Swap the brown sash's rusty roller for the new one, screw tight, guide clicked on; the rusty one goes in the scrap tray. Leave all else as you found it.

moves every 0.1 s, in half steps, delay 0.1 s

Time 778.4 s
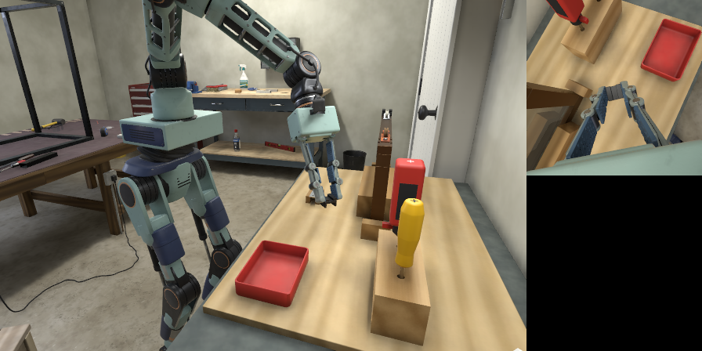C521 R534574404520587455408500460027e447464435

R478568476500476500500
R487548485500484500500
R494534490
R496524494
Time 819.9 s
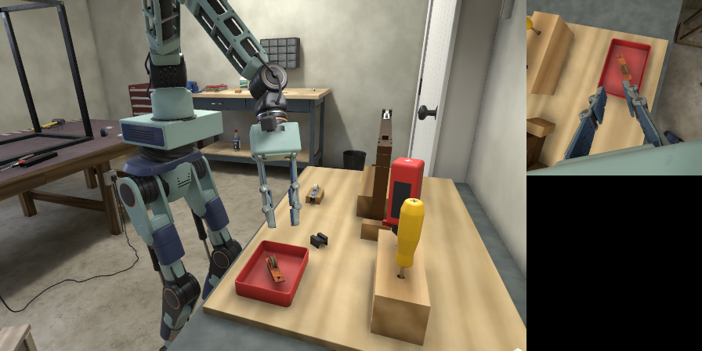C521 R512575394507587451401501488034e452449447

R542498604499522502500e552500525
R539500600501520503500
R541502601502520501500
R541500601500520500500
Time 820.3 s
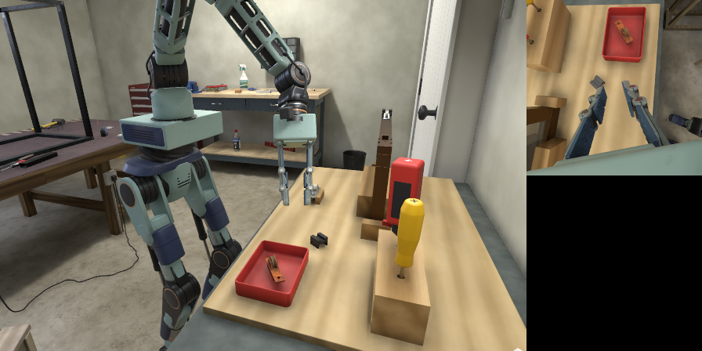C521 R520575414499587450400500502034e460449452

R543498602500520500500
R541498601500522500500e556518526
R540500603502522501500
R539502600502520501500
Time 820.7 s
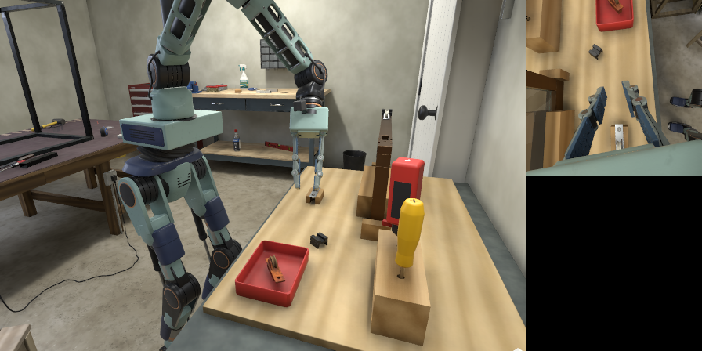C521 R529574436492587451402501518034e473451459

R539506591500520500500
R533512580500518500500
R520520551500510500500
R509526524e522524501
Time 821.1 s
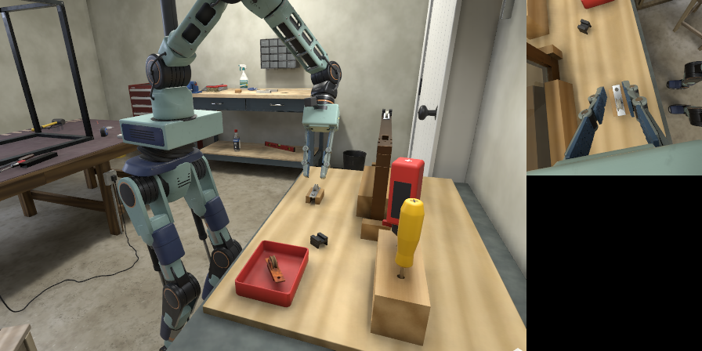C521 R537576458483587453406500533034e487458467

R503518508
hold
hold
hold
